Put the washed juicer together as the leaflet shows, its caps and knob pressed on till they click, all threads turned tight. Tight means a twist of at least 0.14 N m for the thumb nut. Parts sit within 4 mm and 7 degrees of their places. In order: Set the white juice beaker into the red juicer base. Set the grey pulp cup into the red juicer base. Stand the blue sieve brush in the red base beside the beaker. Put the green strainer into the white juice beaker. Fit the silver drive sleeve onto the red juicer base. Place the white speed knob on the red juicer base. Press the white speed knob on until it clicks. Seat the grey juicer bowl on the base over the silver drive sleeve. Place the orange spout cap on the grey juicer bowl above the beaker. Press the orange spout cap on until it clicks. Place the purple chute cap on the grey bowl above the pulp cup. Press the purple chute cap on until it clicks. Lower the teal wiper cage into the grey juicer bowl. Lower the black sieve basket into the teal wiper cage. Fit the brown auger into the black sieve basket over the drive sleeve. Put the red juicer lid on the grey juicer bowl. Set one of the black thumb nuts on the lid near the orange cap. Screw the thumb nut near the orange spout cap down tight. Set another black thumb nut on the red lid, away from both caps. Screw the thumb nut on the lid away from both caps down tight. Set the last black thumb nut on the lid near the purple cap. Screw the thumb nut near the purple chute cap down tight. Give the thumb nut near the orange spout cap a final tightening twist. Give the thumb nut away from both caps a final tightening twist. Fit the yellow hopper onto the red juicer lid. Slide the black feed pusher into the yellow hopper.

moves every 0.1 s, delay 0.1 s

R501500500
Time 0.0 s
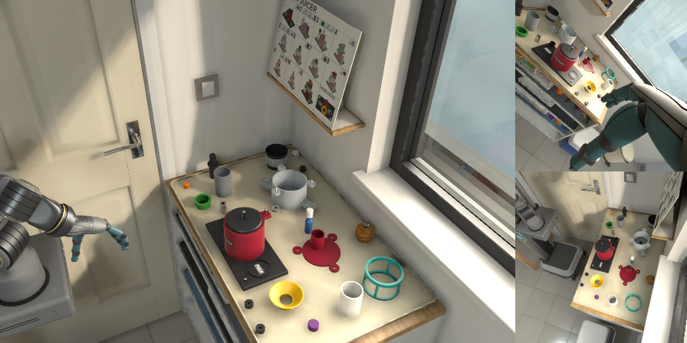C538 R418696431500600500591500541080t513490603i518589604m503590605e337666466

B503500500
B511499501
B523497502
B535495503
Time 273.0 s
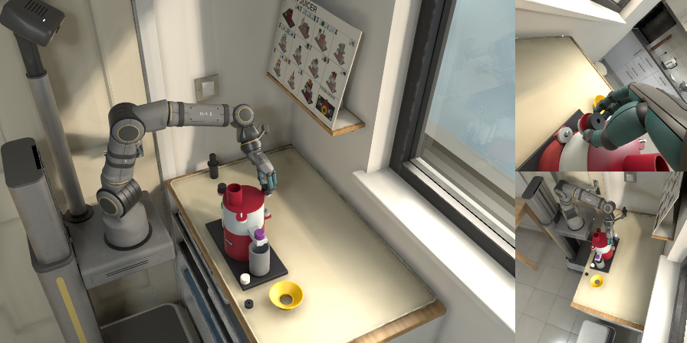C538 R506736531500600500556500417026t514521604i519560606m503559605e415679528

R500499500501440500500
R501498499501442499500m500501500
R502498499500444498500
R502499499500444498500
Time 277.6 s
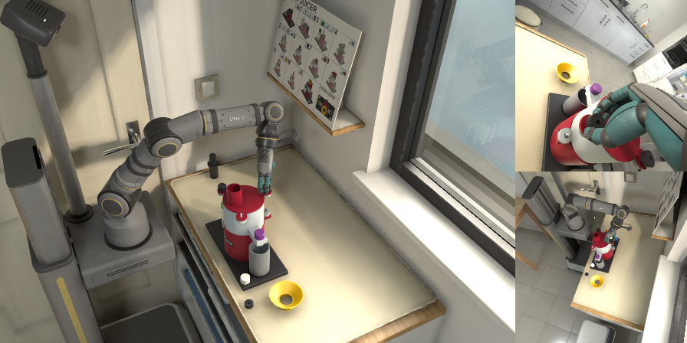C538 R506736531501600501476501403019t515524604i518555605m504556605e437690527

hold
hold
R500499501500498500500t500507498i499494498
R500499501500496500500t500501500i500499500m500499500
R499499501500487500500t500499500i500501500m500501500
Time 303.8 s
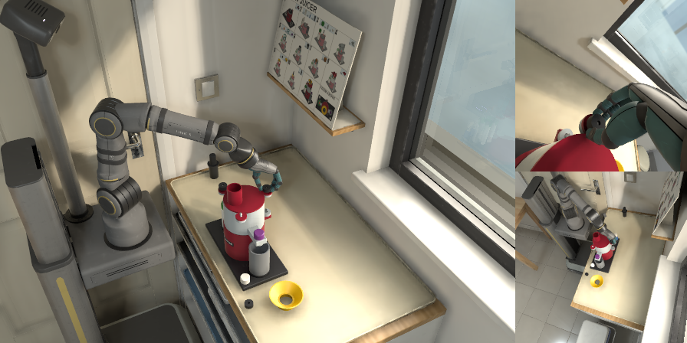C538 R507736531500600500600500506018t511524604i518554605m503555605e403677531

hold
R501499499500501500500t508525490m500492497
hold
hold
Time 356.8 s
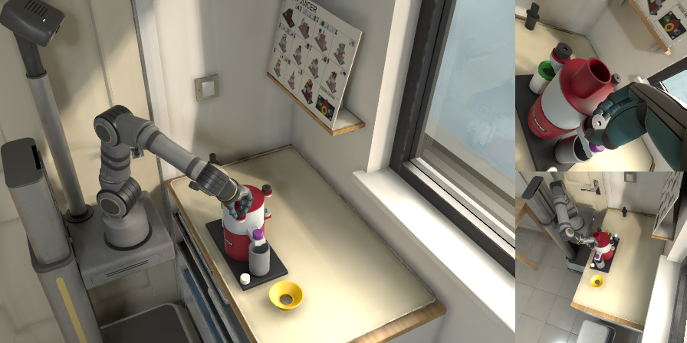C538 R488736505500600500569500572019t512523604i518554605m504556605e406678524

R501500501500563500500
R501500500499564500500
R501500500499563500500
R501500500499563500500
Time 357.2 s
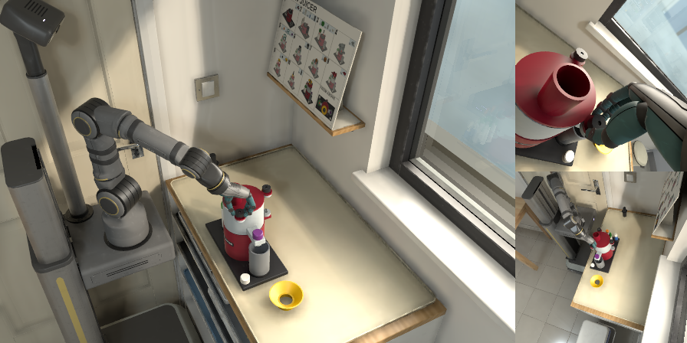C538 R488736505499600501600501502018t512524604i518554605m503556606e391678532

R501500500499563500500
R501500500499564500500e520502521
R501500500499564500500
R500500499499561500500
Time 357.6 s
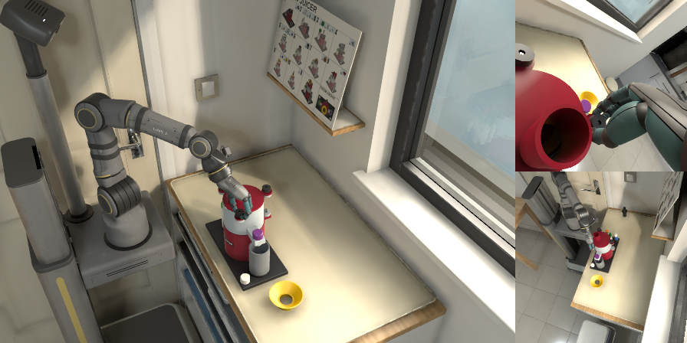C538 R488736505500600501573501431018t512525604i519555605m503557606e393679541

R500499499499543500500
hold
hold
hold
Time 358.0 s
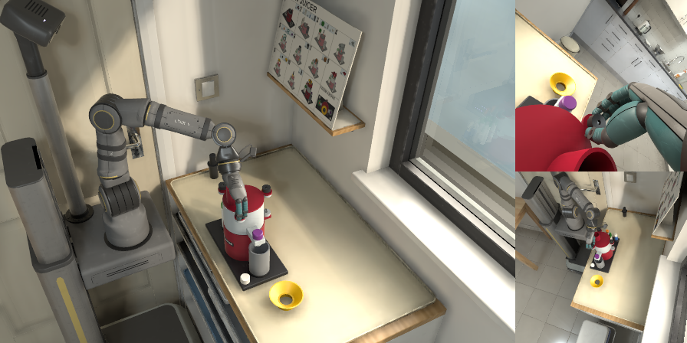C538 R488736505501600500525500403018t513525604i519555605m503556606e402678537

hold
R500499500500499501500t501506499i499495499m500497499
R499500500500496501500t499500500i500499500m500499500
R499500500500487501500t500499500i500501500m500501500
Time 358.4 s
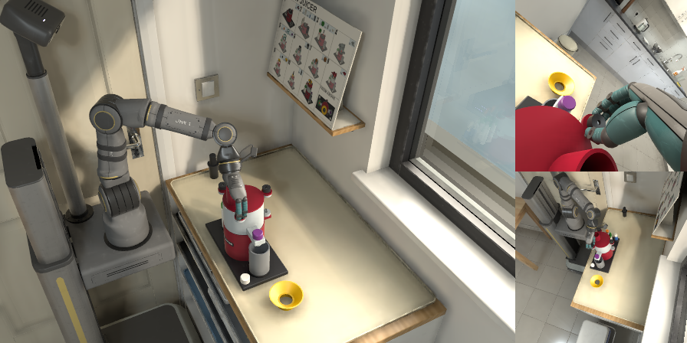C538 R488736505500600500524500403019t513524605i519555606m503556606e402678537

R499500500500476500500t500499500i500502500m500502500
R499500500500461500500t500498500i500502500m500503500
R499499500500450500500t500497500i500502500m500503500
R500499499500443500500t500496500i500503500m500503500
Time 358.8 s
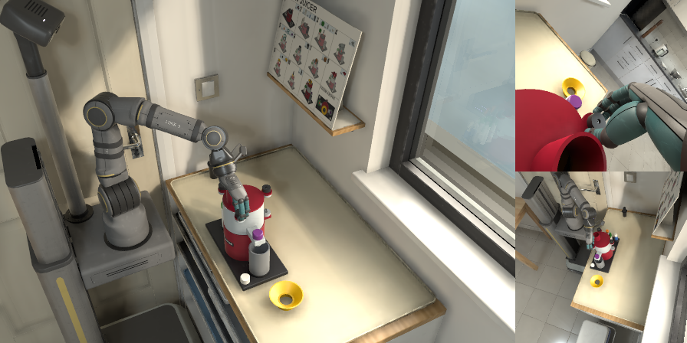C538 R488737505500600500548500412023t514523605i519558606m503558606e397678542

R500499498500441500500
R501499498500440500500
R501500498500440500500i500500499
R501500498500440500500t499499500i499499500m500499500
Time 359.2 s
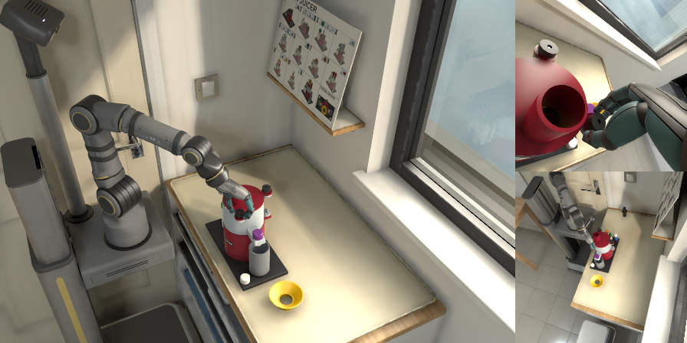C538 R488736505499600501597501474029t513519605i519561606m503561606e390678537

R501500499500443499500i499499500
R501499499500460499500m500499499
hold
R501500500
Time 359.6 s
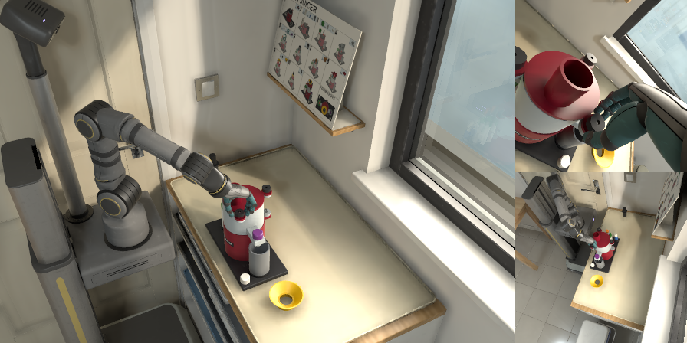C538 R488736504500600500594500534029t513518605i518560606m503560605e395677528

R501500500500499500500
hold
hold
R501500500
R502500500
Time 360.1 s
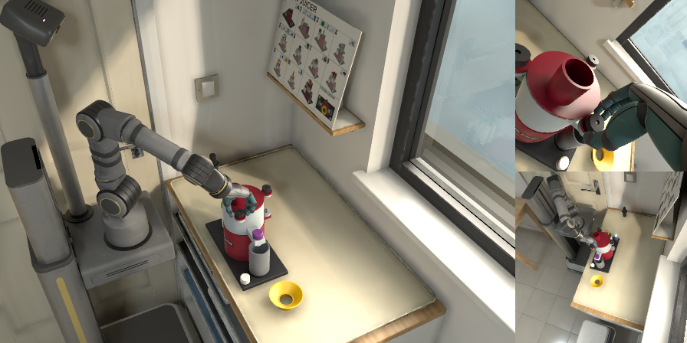C538 R488736504500600500593500536029t513518605i518560606m503560605e397677528

hold
hold
hold
R501500500500501500500t500503500i500496500m500498500
Rt500509500i500494500m500492500
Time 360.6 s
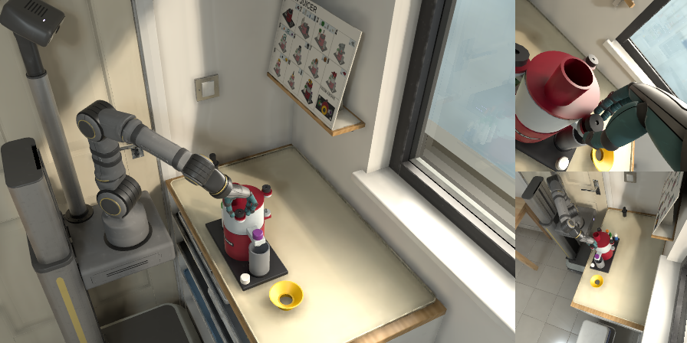C538 R488736504500600500593500536029t513518605i518560606m503560605e397677528

R501500500500502500500t500511500i500493500m500489500
R500500501500505500500t500501500i500493500m500495500
R500501501500523500500t500502499i500497499m500499500
R500501500500540500500t501513496i499491497m500498498
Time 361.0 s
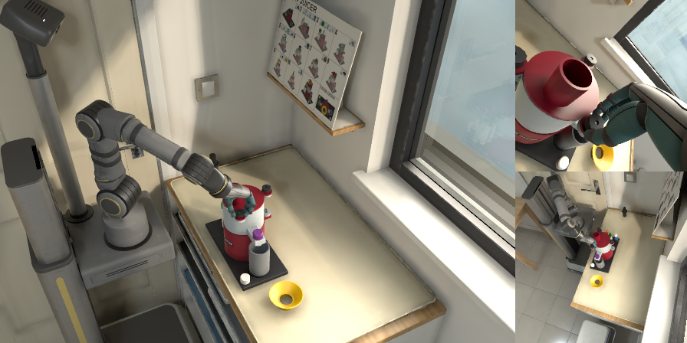C538 R488736504500600500595500532020t512521605i518555606m503554606e396677528

R501500500500536500500t503524492i499486495m501494497
R501499500499520499500t504530488i499481493m501491496
Rt504525491i499483494m501492497
Rt504520493i499487495m500493497
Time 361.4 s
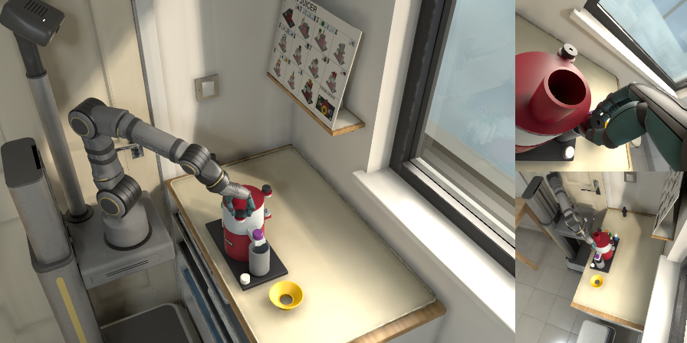C538 R488736504500600500600500495017t511524604i519554606m504554605e390678532

hold
R501500500500502501500e502499504
R501500500500511501500
R501500499500522500500t505522493i498486496
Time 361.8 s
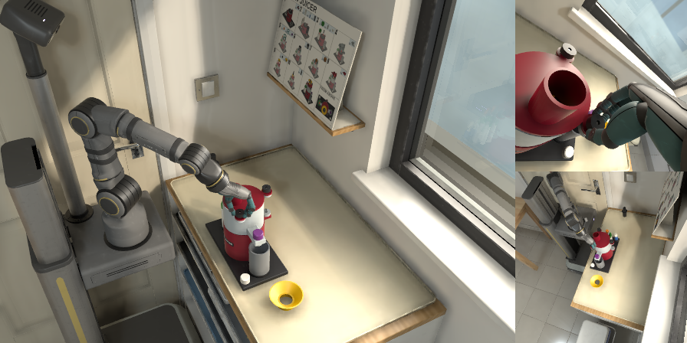C538 R488736504500600500600500494018t511524604i519554605m503554605e390678532

R501499500500530500500
R501499500500532500500
R501500500500523500500t504521493i499485495
hold
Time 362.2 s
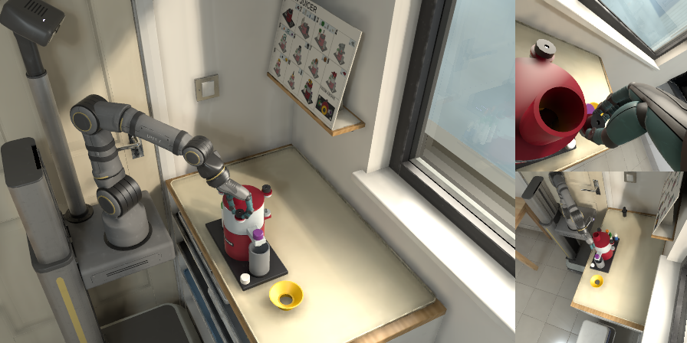C538 R488736504500600500592500460018t512524605i517555606m503554605e390678537

R500500499500504500500t505524491i499484494m501492497
Rt506527490i499482493m501491497
Rt506528489i499481493
R500499499500502500500
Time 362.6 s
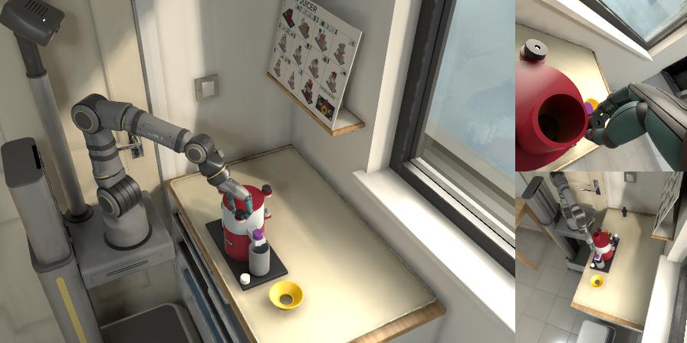C538 R488736504500600500589500455018t511524605i518554606m504554605e390678538

R500500499501512500500t507528489
R500500499500521500500
R501500499500519500500
hold
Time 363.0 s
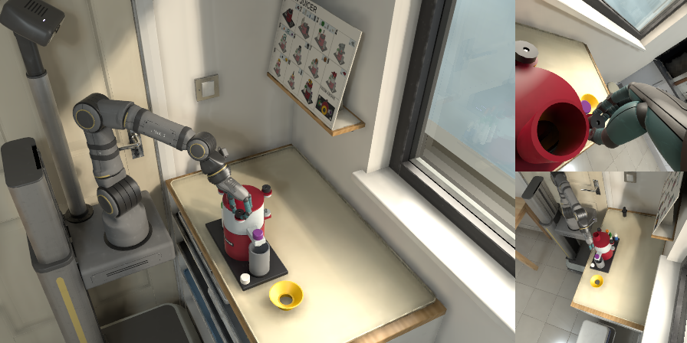C538 R488736504500600500581500442017t511524605i518554606m504554605e391678539

hold
R500500499500501500500
hold
hold
R500500499500512500500
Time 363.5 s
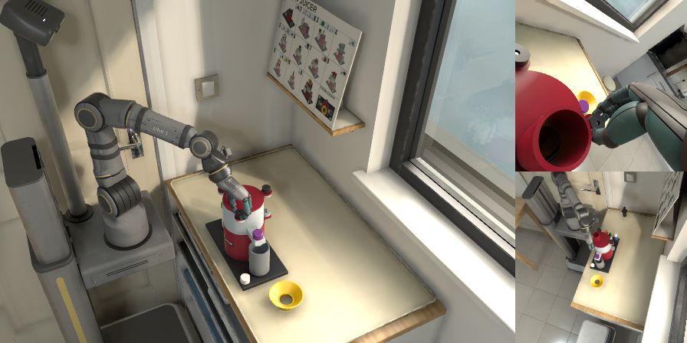C538 R488736504500600500578500437017t511524605i518554606m504554605e392678540

R500499499500522500500t509528488i499482493m500490496
R500499499500520500500
R500499499500511500500
hold
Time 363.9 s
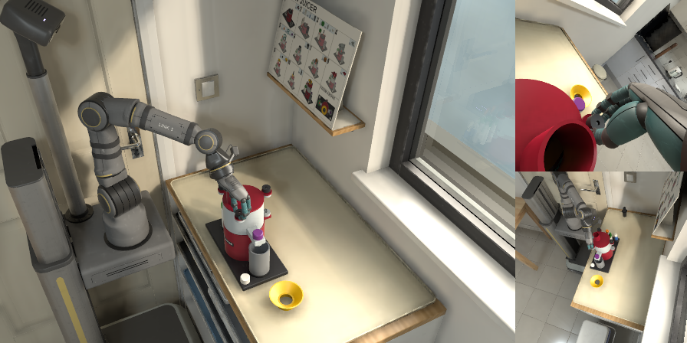C538 R488736504500600500565499424017t511524605i519554606m504554605e394678541

hold
hold
R501500499500512500500
R501500499500521500500
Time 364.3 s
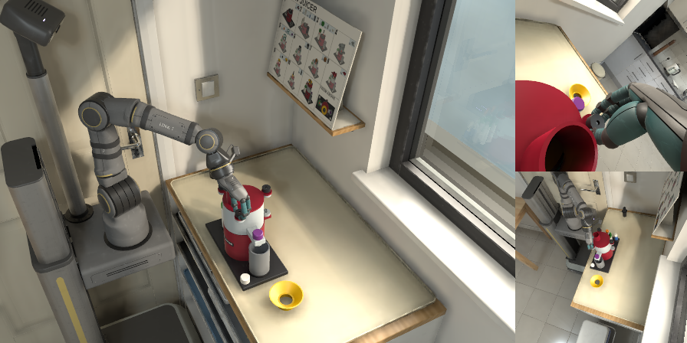C538 R488736504500600500563499422017t511524604i519554606m503554605e394678541

R501499499500520500500
R500499499500511500500t511528488
hold
hold
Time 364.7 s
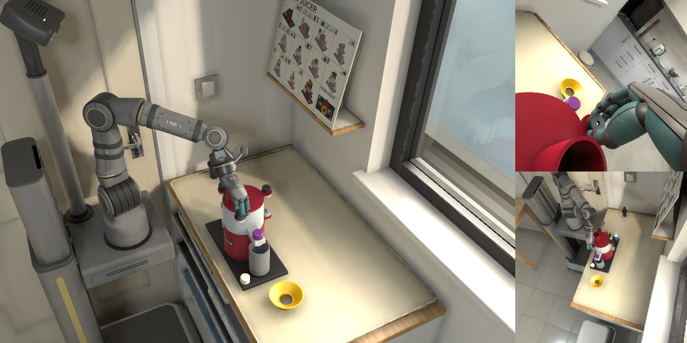C538 R488736504501600499546499411017t510524604i519553606m503554605e397678540

hold
R500500499501512500500t513529488
R500500499501521501500
R500500499501520501500
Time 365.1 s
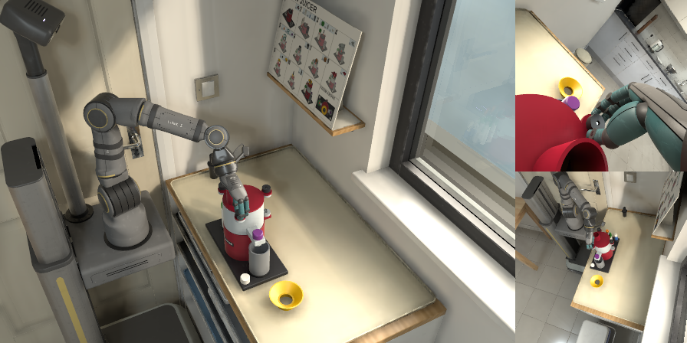C538 R488736504501600500540500408017t510524604i519553606m503554605e398678539

R500500499500511500500
hold
hold
Rt514529487i497481492m500492496
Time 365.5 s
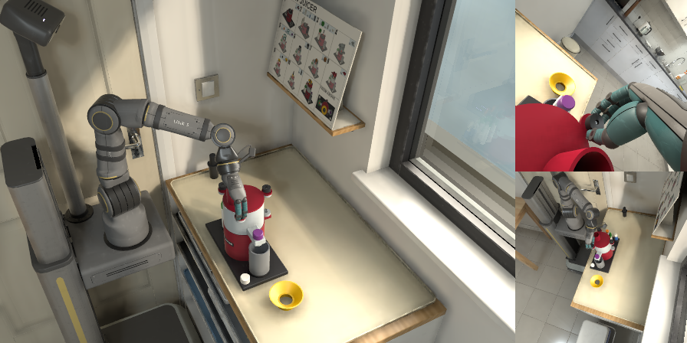C538 R488736504500600500527500404017t510524604i520553606m503552605e401677536

R501500500500502500500
R501500500500509501500
R501500500500515501500
R502499500500513500500
R502499500500508500500
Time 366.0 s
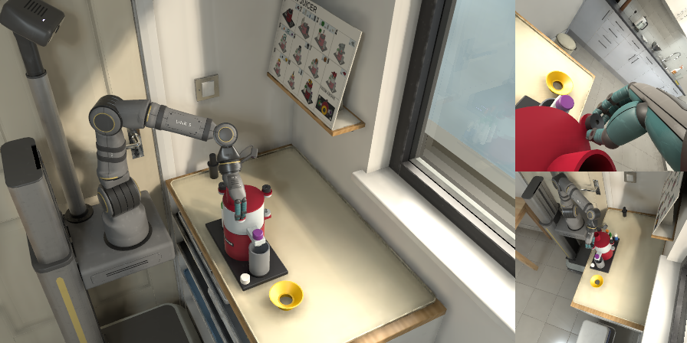C538 R488736504500600500520500402017t510524604i517554606m503552604e403677534

Rt515529487i499481492m501493497
hold
hold
Rt509515496i499490497m500496499
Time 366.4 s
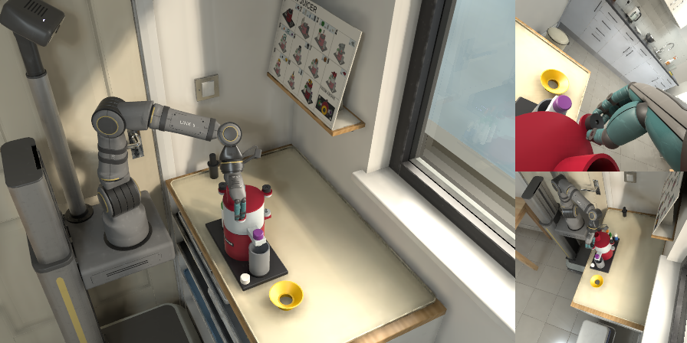C538 R488736504500600500514500401017t510524604i517554605m503552605e405677532

Rt499500500i500499500m499500500
Rt500499500i500501500m500501500
Rt501498500i500502500m500501500
R500500500t502498500i500502500m500502500
Rt502498500i500503500m500503500
Rt503492500i500508500m500509500
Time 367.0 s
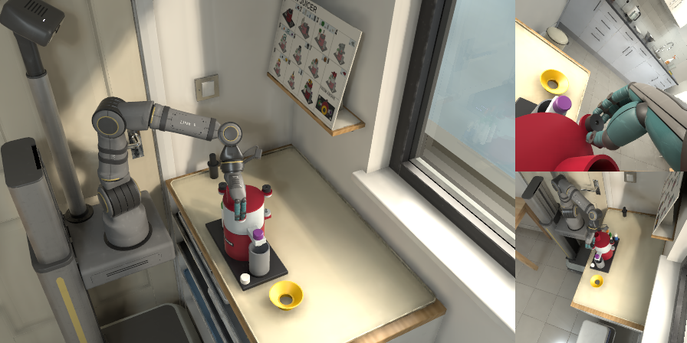C538 R488736504500600500513500401021t508521605i517556606m503554605e405677532

Rt503493500
Rt502495500i500505500
Rt501499500m501503500
Rt501501500
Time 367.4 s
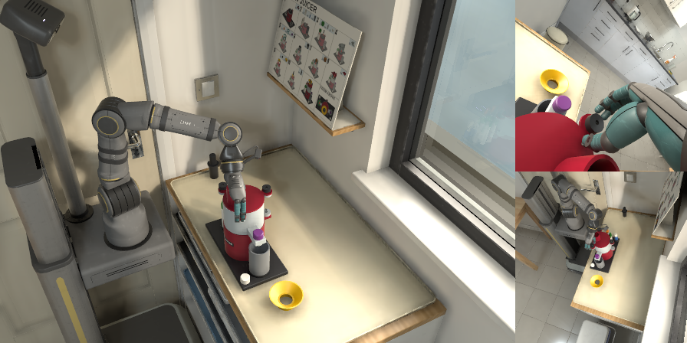C538 R488736504500600500513500401036t512514605i518564606m503563605e405677532

hold
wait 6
R501483500
R501465500500499500500
R500447501500497500500
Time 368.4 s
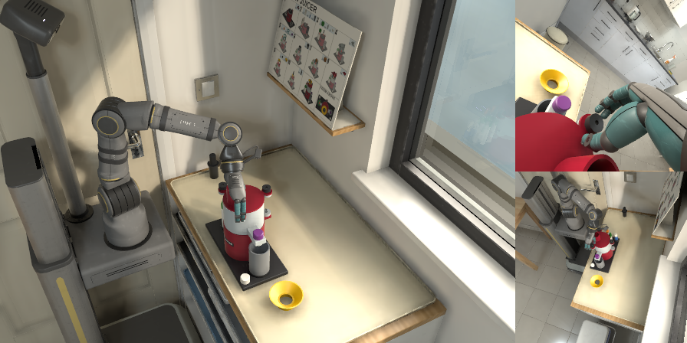C538 R488735504500600500513500401036t512515605i518564606m504564605e405677532

R499440502500494500500e494501511
R497436504500489500500
R495437507500483500500
R492443512500475500500
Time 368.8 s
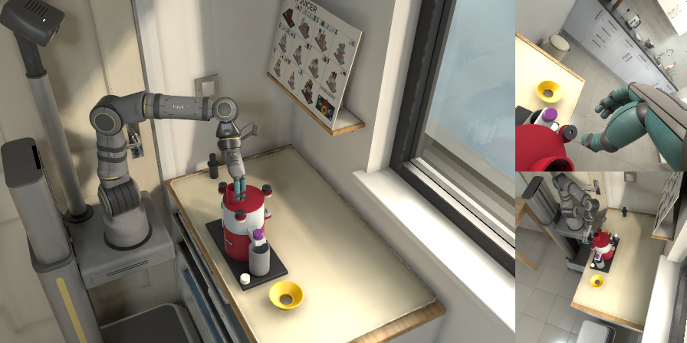C538 R488715505500600500520500402036t512515605i518564606m504564605e402678536

R490453517500469500500
R489467520500465500500
R490479520500463500500
R492488518500463500500
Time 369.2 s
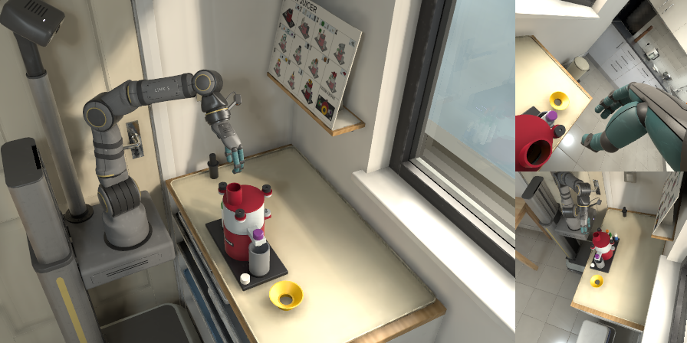C538 R484697510500600500552500415036t512515605i518564606m504564605e396678541

R494492517500463500500
R495495516500463500500
R496496515500462500500
R497497513500463501500
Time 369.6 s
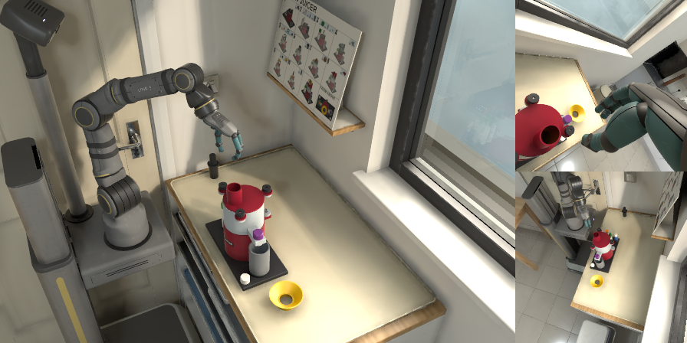C538 R481693517500600500585500447036t512515605i518564606m504564605e388679543

R498497512500463500500
R498499511500463500500
R498499511500462500500
R498500510500462500500
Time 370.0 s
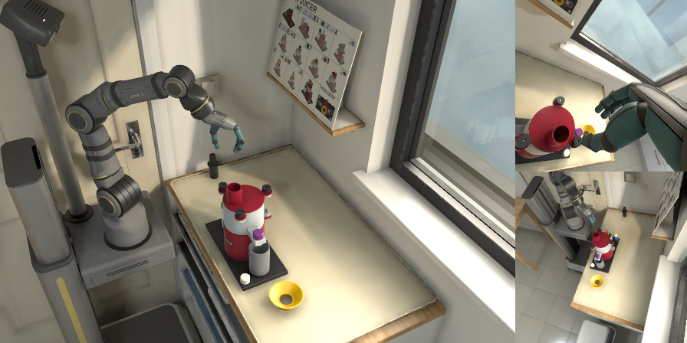C538 R480692521500600500599500485036t512515605i518564606m504564605e386679539

R498501509500463500500
R498502508500463500500
R498503508500463500500
R499504507500463500500
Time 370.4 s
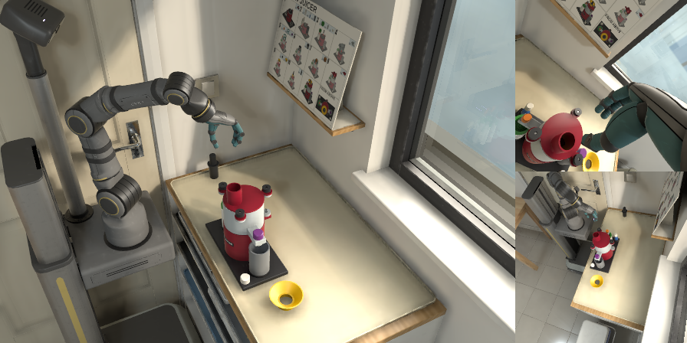C538 R479692524500600500595500531036t512515605i518564606m504564605e388678534

R499505507500463501500
R499506506500463501500
R498508506500462500500
R498510506500463500500
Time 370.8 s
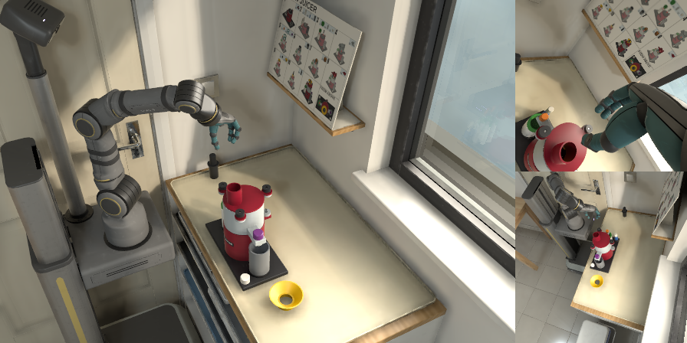C538 R478694527500600500567500574036t512515605i518564606m504564605e395677529

R498512506500463500500
R499514506500463500500
R498517506500463500500
R498521506500463500500
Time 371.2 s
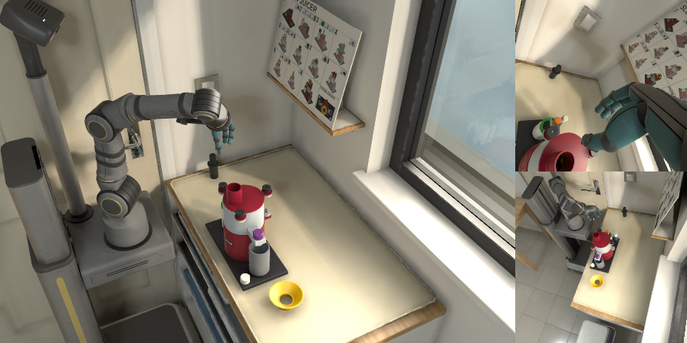C538 R477698529500600500526500596036t512515605i518564606m504564605e404677527

R497526506500463500500
R497534506500463500500
R497542506500464501500
R498551505500469501500
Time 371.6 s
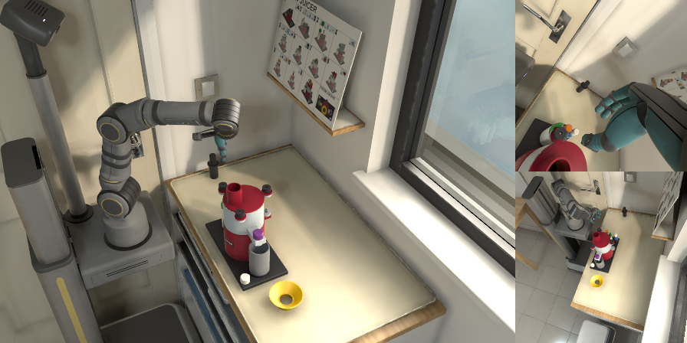C538 R476705531500600500486500599036t512515605i518564606m504564605e411678526

R498556505500475500500
R499549503500485500500
R499537502500492500500
R500520501
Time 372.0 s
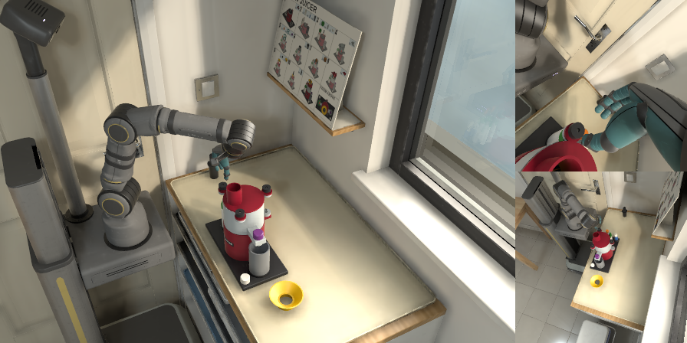C538 R475726533500600500450500586036t512515605i518564606m504564605e414679526

hold
hold
hold
hold
R501500499
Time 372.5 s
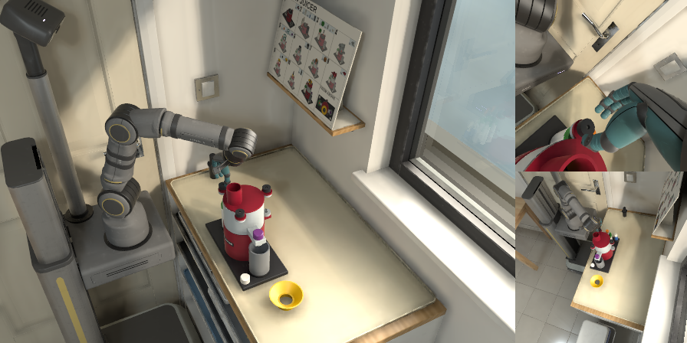C538 R475731534500600500448500585036t512515605i518564606m504564605e415679526

R501502499t500503500i500497500m500499500
R502507499t501511498i500491498m500496499
R502510499t500503500i500497500m500499500
R502512499t500499500m500498500
R501511500t500496501
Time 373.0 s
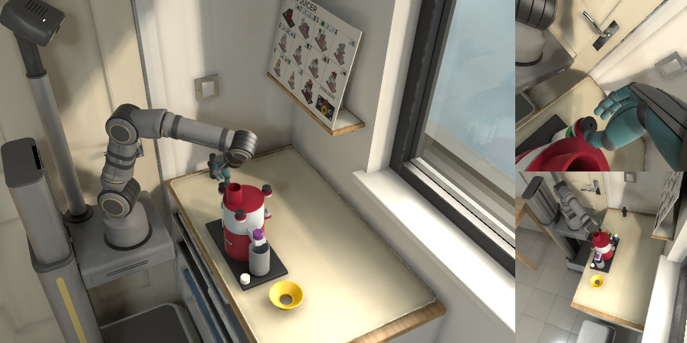C538 R475732533500600500448500585027t513520604i518559605m504562605e415679526

R500508500
R500505500t500499500
hold
hold
